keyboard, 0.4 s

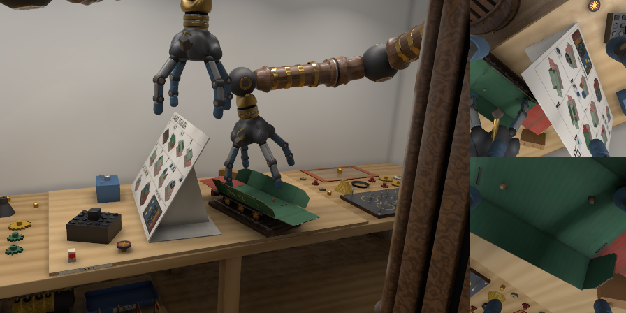R 95 350 1177, 26 96 11, -40 0 92, 195, tips 0 -107 179, 106 0 179, 0 107 179, -107 0 179. L -93 131 985, 0 100 0, -78 0 -62, 174, tips 0 97 179, 97 0 179, 0 -97 179, -97 0 179. Base. Camera 479, 1 25 97, 100 -5 0

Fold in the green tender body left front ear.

R> d28 r22 w13 L> d1
